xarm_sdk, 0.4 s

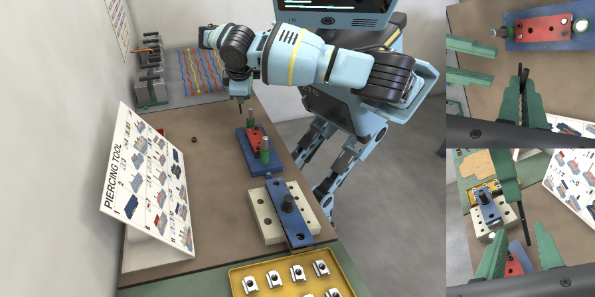R 452 -35 242, 58 70 -41, 77 -64 0, 33. L 491 14 261, -25 -34 -90, 58 69 -43, 5. Camera 885 596 681, -36 -66 -66, -85 53 -7
right.set_servo_cartesian([451.9, -34.9, 242.3, 179.7, -65.5, 50.5])
right.set_gripper_position(252)
left.set_servo_cartesian([491.1, 14.4, 261.0, -154.8, 1.5, 140.5])
left.set_gripper_position(40)

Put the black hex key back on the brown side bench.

right.set_servo_cartesian([461.0, -27.5, 236.8, 179.8, -65.5, 50.5])
left.set_gripper_position(0)
